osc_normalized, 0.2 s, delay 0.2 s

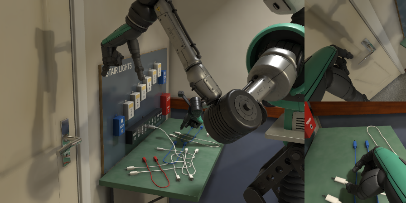R 569 -373 852, 58 -9 -81, -15 -99 0, 14, tips 15 26 124, 15 67 126, 7 44 74, -10 40 66, -21 39 59. L 372 455 1243, 0 0 -100, -100 0 0, 72, tips 15 12 123, 15 -106 124, 6 -44 74, -10 -40 66, -21 -39 60. Base. Camera -162 1220 1389, 49 -84 -23, -87 -50 1

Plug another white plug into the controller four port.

[0.103, -0.013, -0.100, -0.008, 0.010, -0.001, 0.80, 0.000, 0.002, 0.000, 0.000, -0.002, 0.000, 0.000, 0.000, 0.000, 0.000, 0.000, 0.000, 0.000, 0.000, 0.000, 0.000, 0.000, 0.000, 0.000, 0.000, 0.000, -0.49, 0.000, 0.000, 0.000, 0.000, 0.000, 0.000, 0.000, 0.000, 0.000, 0.000, 0.000, 0.000, 0.000, 0.000, 0.000, 0.000, 0.000, 0.000]
